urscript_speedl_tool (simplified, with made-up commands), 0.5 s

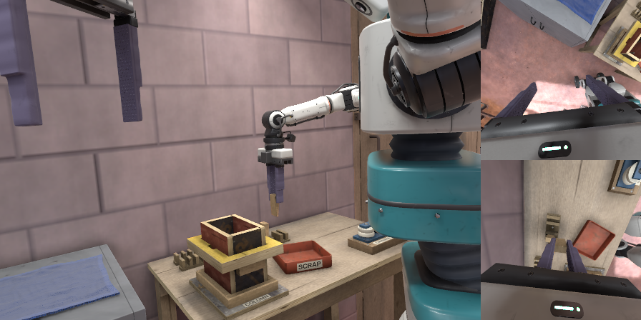R 102 264 1050, -2 100 0, 53 1 -85, 28. L -166 -19 359, 0 100 0, 38 0 93, 128. Base. Camera 431, -1 12 99, 100 6 0

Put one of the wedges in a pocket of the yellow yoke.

right: speedl(in_tool([-0.166, 0.133, -0.058, 0.00, -0.05, 0.00]), a=5)
right: rq_move(255)
left: speedl(in_tool([0.000, 0.000, 0.000, 0.00, 0.00, 0.00]), a=5)
left: rq_move(0)
set_base([0.000, 0.000, 0.000])
